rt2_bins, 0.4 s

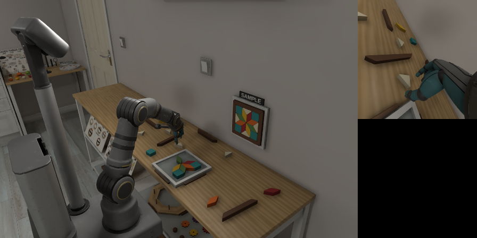R 498 252 61, 2 6 -100, 83 55 5, 28, tips 13 11 104, 12 67 105, 5 37 62. Base. Camera -151 -742 764, 49 75 -44, 82 -57 -5

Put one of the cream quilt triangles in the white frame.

0 135 139 118 124 128 115 167 128 128 128 128 128 128 128 128 128 128 128 128
